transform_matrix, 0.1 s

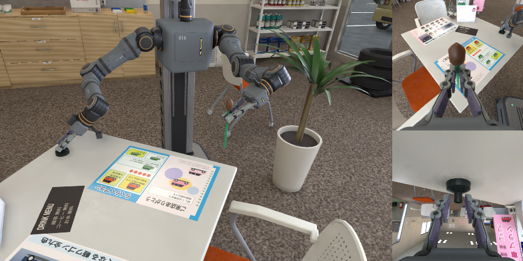R 398 -632 41, -7 -72 -69, 100 -9 0, 32. L 709 -48 251, 14 -85 -50, -99 -17 1, 6. Camera 1450 -440 688, -80 30 -51, 33 94 4
right matrix: 0.061 0.996 -0.067 0.398 0.687 -0.090 -0.721 -0.632 -0.724 -0.002 -0.690 0.041; gripper: 0.032
left matrix: 0.091 -0.985 0.144 0.709 -0.494 -0.170 -0.853 -0.048 0.865 0.006 -0.502 0.251; gripper: 0.006

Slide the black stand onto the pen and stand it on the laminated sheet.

right matrix: 0.066 0.996 -0.062 0.398 0.690 -0.090 -0.718 -0.632 -0.720 0.004 -0.694 0.041; gripper: 0.000
left matrix: 0.090 -0.985 0.144 0.709 -0.493 -0.170 -0.853 -0.048 0.865 0.006 -0.501 0.251; gripper: 0.000
